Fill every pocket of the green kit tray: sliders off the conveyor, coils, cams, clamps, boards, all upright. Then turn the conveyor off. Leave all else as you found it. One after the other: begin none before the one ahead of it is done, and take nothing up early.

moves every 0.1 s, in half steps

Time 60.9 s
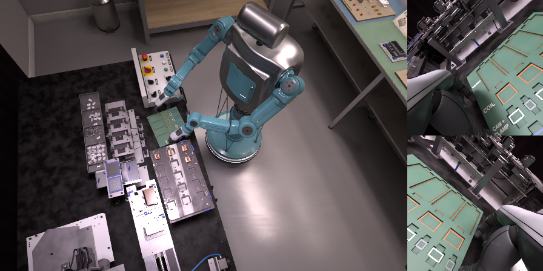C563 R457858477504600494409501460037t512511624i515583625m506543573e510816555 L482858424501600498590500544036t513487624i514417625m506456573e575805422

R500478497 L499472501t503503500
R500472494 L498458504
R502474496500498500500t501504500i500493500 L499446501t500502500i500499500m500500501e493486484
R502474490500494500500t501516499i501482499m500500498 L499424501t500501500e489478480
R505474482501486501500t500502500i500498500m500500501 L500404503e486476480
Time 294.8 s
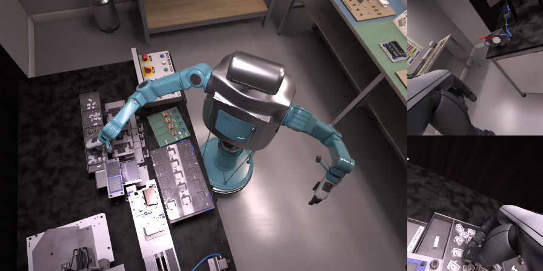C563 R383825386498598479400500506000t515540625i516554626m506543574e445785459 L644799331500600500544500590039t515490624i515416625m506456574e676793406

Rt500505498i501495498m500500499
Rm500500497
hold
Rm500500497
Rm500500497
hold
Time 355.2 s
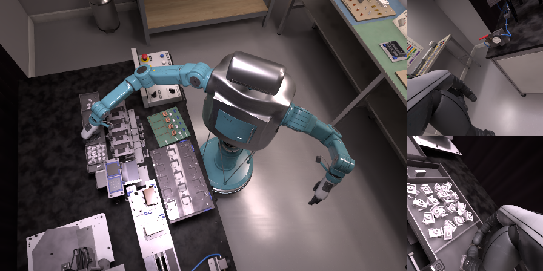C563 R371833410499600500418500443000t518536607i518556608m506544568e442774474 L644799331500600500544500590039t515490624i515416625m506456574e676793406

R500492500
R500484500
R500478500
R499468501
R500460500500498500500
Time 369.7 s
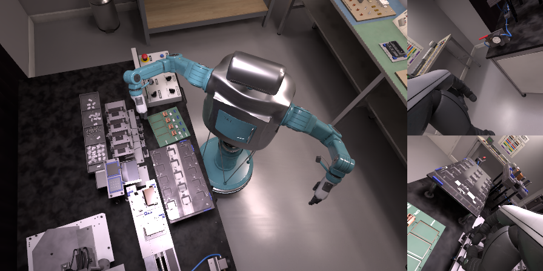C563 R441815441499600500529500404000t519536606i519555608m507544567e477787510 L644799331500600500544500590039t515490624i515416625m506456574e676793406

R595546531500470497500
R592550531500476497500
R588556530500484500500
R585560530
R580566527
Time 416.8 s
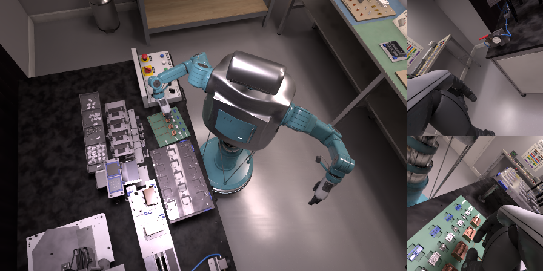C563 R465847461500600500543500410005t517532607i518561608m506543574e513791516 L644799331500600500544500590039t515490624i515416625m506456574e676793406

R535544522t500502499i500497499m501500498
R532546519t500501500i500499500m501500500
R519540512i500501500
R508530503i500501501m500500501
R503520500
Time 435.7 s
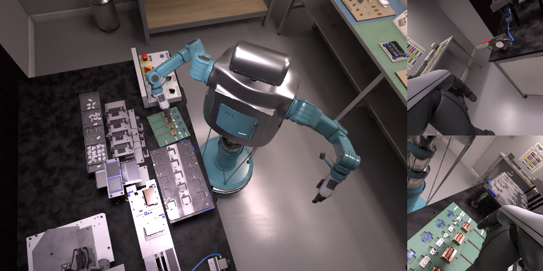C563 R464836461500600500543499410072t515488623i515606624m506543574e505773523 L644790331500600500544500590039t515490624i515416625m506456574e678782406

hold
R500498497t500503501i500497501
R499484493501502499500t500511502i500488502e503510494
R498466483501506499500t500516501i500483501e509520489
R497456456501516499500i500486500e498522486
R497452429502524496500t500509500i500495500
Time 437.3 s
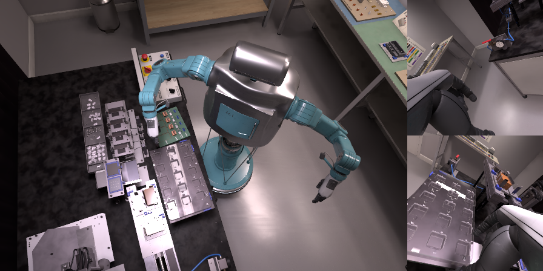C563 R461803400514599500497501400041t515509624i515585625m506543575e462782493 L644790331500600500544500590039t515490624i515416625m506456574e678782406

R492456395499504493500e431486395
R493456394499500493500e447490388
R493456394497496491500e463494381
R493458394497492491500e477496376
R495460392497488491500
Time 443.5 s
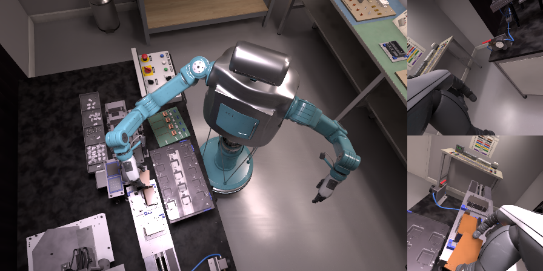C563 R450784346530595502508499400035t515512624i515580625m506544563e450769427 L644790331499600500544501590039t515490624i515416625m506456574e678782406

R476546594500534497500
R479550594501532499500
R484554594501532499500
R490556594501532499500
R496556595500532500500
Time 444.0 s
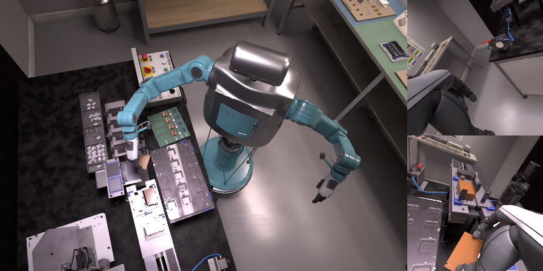C563 R445797371530595492477499403035t515512624i515580625m506544563e449779460 L644790331499600500544501590039t515490624i515416625m506456574e678782406

R500558593500532500500
R506560591501534499500
R510562589503534500500
R516564590503532500500e578530592
R520564588501532499500
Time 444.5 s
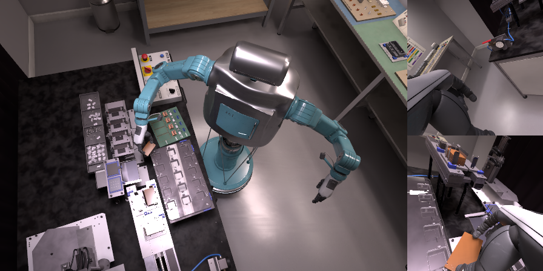C563 R447813395526595483448499415035t515512624i515580625m506544563e463784490 L644790331499600500544501590039t515490624i515416625m506456574e677782406

R524564587501534499500
R527566587503534500500
R530566584503534500500
R533566582503534500500
R536568579500532500500
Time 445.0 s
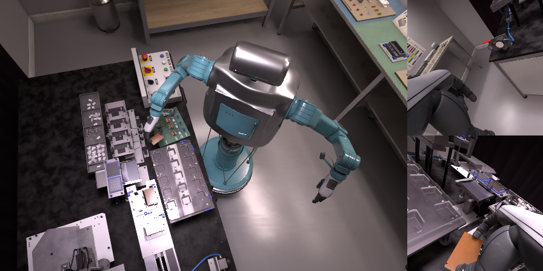C563 R455830417519595476424499435035t515512624i515580625m506544563e494789508 L644790331500600500544501590039t515490624i515416625m506456574e678782406

R537570575500532500500
R535570566503530500500
R529566555503528500500e585486511
R520556533500520500500e542486510
R511544517500512500500e515494505
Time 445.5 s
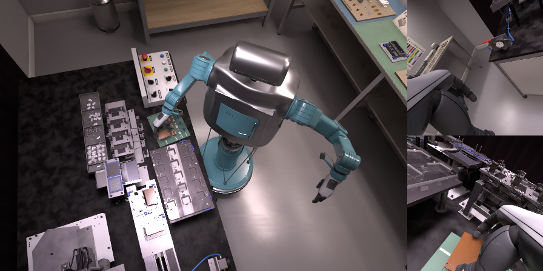C563 R462847431513595472411499455035t515512624i515580625m506544563e519787513 L644790331500600500544500590039t515490624i515416625m506456574e678782406

R503526506500506500500e503500500
hold
hold
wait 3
R500498500
hold
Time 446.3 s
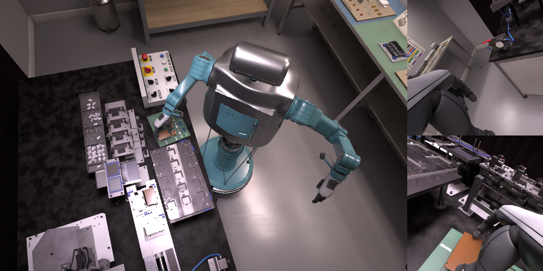C563 R462849431513595472410499456035t515512624i515580625m506544563e519787513 L644790331500600500544500590039t515490624i515416625m506456574e678782406

hold
hold
R500510500496500498500
R499520501493500496500
R499524501494498497500
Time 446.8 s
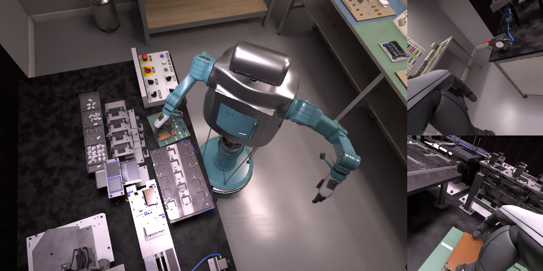C563 R462852431515594469410500456035t515512624i515580625m506544563e518786513 L644790331500600500544500590039t515490624i515416625m506456574e678782406

R499522501496498498500
R500516500
R500512500
R500510500
R500510500
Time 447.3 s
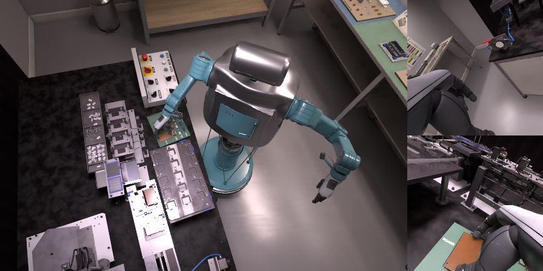C563 R462855431515594468410499456035t515512624i515580625m506544563e517787513 L644790331500600500544500590039t515490624i515416625m506456574e678782406

hold
hold
hold
R503500500t500506500i500493500m500500501
Rt500501500i500499500m500500505
R501496501499500499500t500496500i500505500m500500506
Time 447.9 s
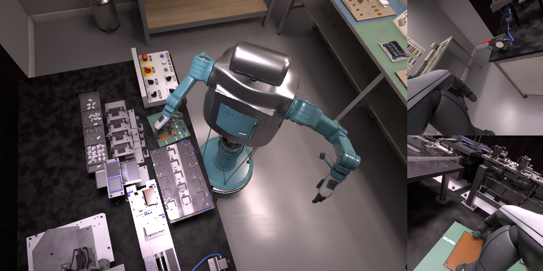C563 R462856431515594468410499456035t515513624i515581625m506544566e517787513 L644790331500600500544500590039t515490624i515416625m506456574e678782406

R500492500t500493500i500507500m500498508
R500484500i500507500m500499507
R500474500t500499500i500501500
R499458496500494500500i500498500
R498444486500486500500
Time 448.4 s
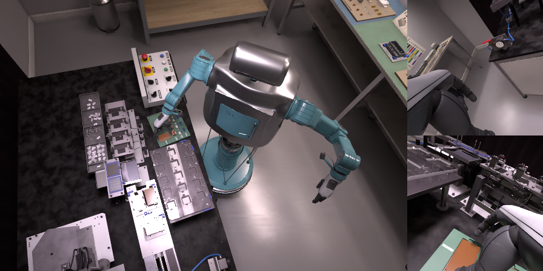C563 R462848431517593468412500453041t515508624i515585625m506543574e516785515 L644790331500600500544500590039t515490624i515416625m506456574e678782406

R497432467501478501500
R496422449501470501500
R494420432500468500500
R494424423500466500500
R493428419500466500500
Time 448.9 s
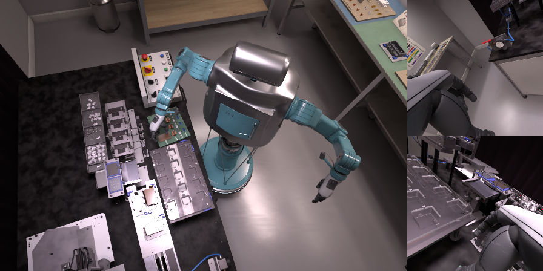C563 R461828415524594475428499430041t515509624i515585625m506543574e493782515 L644790331500600500544500590039t515490624i515416625m506456574e678782406

R494430415500466500500
R494434412500466500500
R493436411500466500500
R492438409500466500500
R494438409500466500500
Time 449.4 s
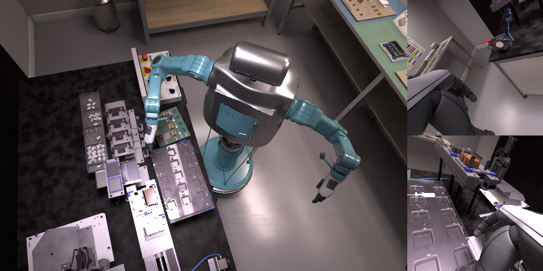C563 R460811391530594484454500411041t515509624i515585625m506543574e461778496 L644790331500600500544500590039t515490624i515416625m506456574e678782406

R493442411500468500500
R493444411500468500500e450496394
R493444408499468501500e470514383
R496444402499466501500
R496446402499466501500
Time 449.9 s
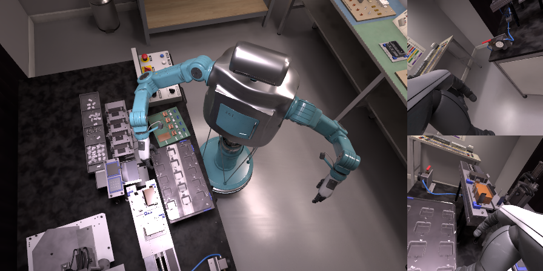C563 R458796367532595495483501402041t515509624i515585625m506543574e447776465 L644790331500600500544500590039t515490624i515416625m506456574e678782406

R495446401499466501500
R495446401499466501500
R495446401499466501500
R495450401499468501500
R496452402499468501500
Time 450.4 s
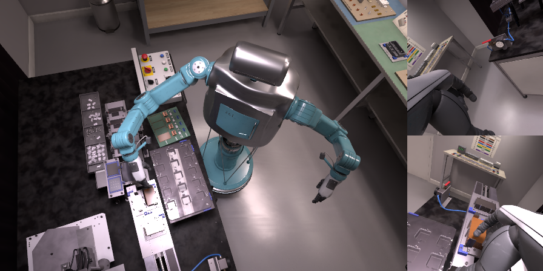C563 R457784344532595504511500401041t515509624i515585625m506543574e448768430 L644790331500600500544500590039t515490624i515416625m506456574e678782406

R496458408499470501500
R496466416499474501500
R495484436499480501500
R496500457497488503500
R496508479500494503500
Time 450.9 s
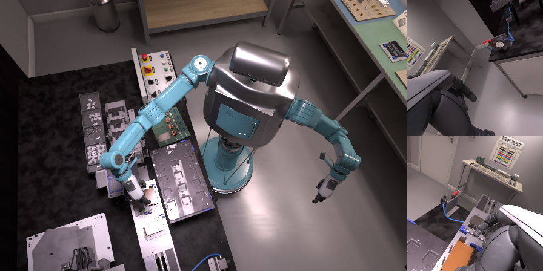C563 R457777325530595511534500406041t515509624i515585625m506543574e458750405 L644790331500600500544500590039t515490624i515416625m506456574e678782406

hold
R499502499
hold
R500502500
R504516502497502500500
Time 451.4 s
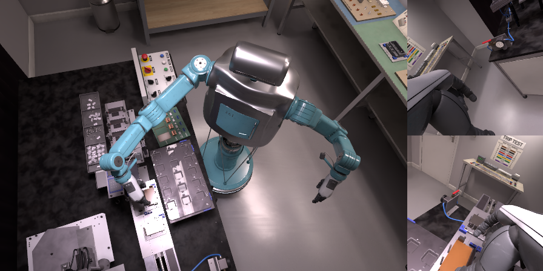C563 R456778324529595511534501406041t515509624i515585625m506543574e459748404 L644790331500600500544500590039t515490624i515416625m506456574e678782406

R510532505
R508542506
R506540503
R501532501
R500520500
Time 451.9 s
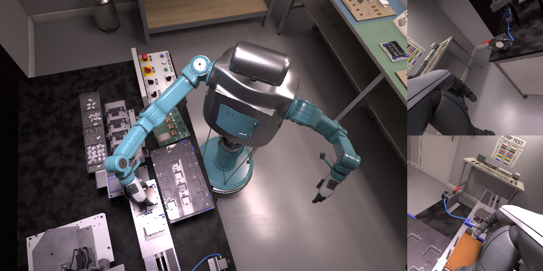C563 R458787325529595510533499406041t515509624i515585625m506543574e459756407 L644790331500600500544500590039t515490624i515416625m506456574e678782406

R500512500
R500508500
R500506500
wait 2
Rt500504500i500496500
Ri500495500
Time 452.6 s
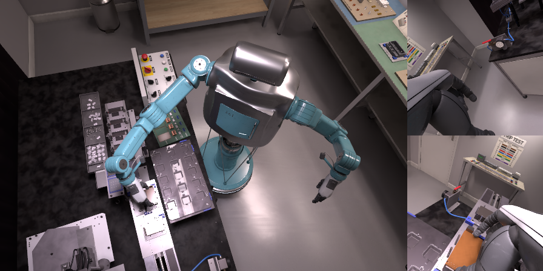C563 R458789325530595510533499406040t515509624i515584625m506543574e459757407 L644790331500600500544500590039t515490624i515416625m506456574e678782406

Rt500504500
Rt500504500i500495500
Rt500504500i500495500
Rt500504500i500499500
Rt500499500i500501500
Rt500503500i500496500
Rt501507499i501491499m500500497
hold
Rm500500497
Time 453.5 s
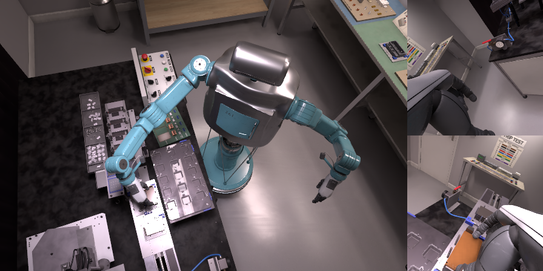C563 R458789325530595510533499406035t515512624i515580625m506543571e459757407 L644790331500600500544500590039t515490624i515416625m506456574e678782406

Rm500500497
Rt500508500m500500497
Rm500500497
hold
Rm500500497
hold
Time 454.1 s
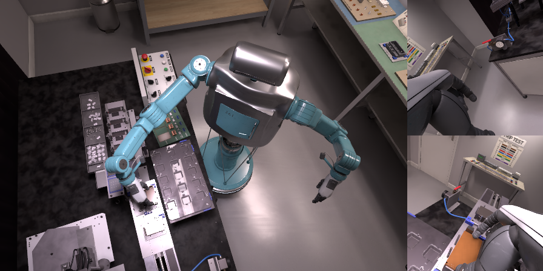C563 R458789325529595510533499406034t515512625i516580625m507543567e459757407 L644790331500600500544500590039t515490624i515416625m506456574e678782406

hold
Rm500501498
hold
R500500500
R500498500m500501499
R500496500
R500492500
R500490500
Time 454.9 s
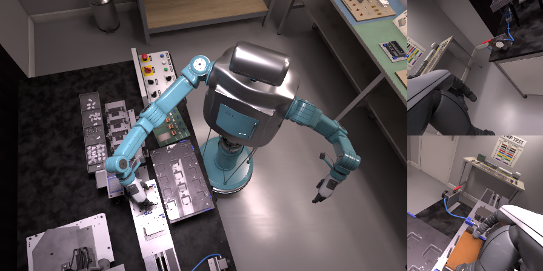C563 R458788325529595510533499406035t515512625i516580625m506545563e459756407 L644790331500600500544500590039t515490624i515416625m506456574e678782406

R500490500
R500488500
R500484500
R500480500
R500478500
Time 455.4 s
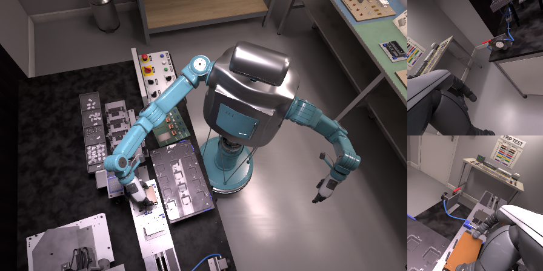C563 R458784325529595510533499406035t515512625i516580625m506545563e459755406 L644790331500600500544500590039t515490624i515416625m506456574e678782406

R500476500
R494472511499504501500
R485472531499512501500
R474486557500520500500
R466504581501526499500
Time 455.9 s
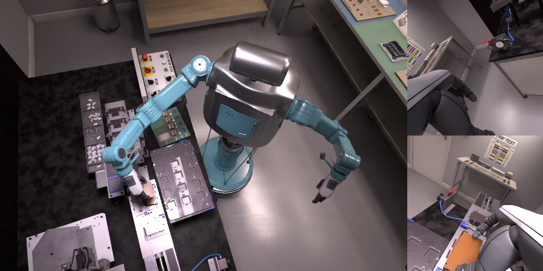C563 R455778331529595507525499403035t515512625i516580625m506545563e453758414 L644790331500600500544500590039t515490624i515416625m506456574e678782406

R465520594501530499500
R464530597501530499500
R467536597500530500500
R471538598500530500500e478526628
R477542598501530499500
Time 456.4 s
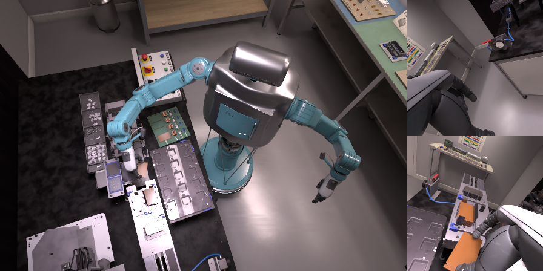C563 R446786356530595498497499400035t515512625i516580625m506545563e444770445 L644790331499600500544501590039t515490624i515416625m506456574e678782406

R481544597500530497500
R486544593501530499500
R490542589501528499500
R497544585500526500500e521486610
R502546584500526500500e539514595
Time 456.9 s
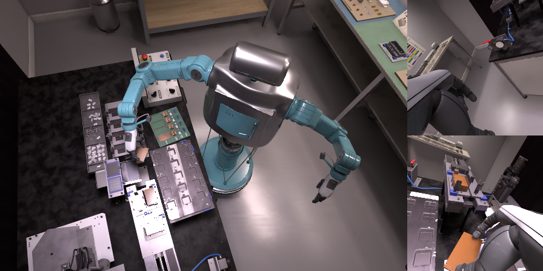C563 R442797381529595490470499405035t515512625i516580625m506545563e446768479 L644790331499600500544501590039t515490624i515416625m506456574e678782406

R503548585501526499500e555532585
R506552588501528499500e570540583
R508556591503530500500e585542582
R514558594503530500500
R518560593503530500500
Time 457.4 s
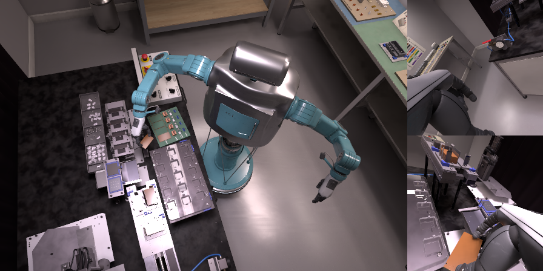C563 R444810404525595482446498416035t515512625i516580625m506545563e466778501 L644790331499600500544501590039t515490624i515416625m506456574e678782406

R523562591503532500500
R526564589501532499500
R528564586501530499500
R531566583501530499500
R533570579503530500500
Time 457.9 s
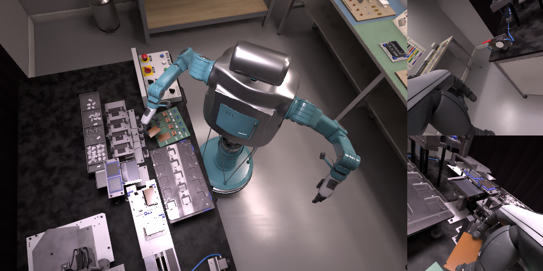C563 R450827427520595476424499435035t515512625i516580625m506545563e498782516 L644790331500600500544501590039t515490624i515416625m506456574e677782406

R532572575503530500500
R528574562500530500500
R521572549500526500500e577502491
R515562530500518500500e547506489
R508548514500512500500e527512485
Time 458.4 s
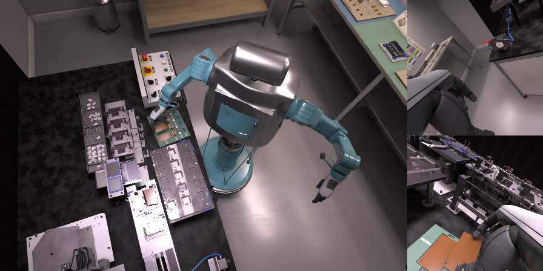C563 R457845442513595472411499455035t515512625i516580625m506545563e522783516 L644790331500600500544501590039t515490624i515416625m506456574e678782406

R503528503
hold
R500500500
hold
R500500500
R499510501499502499500
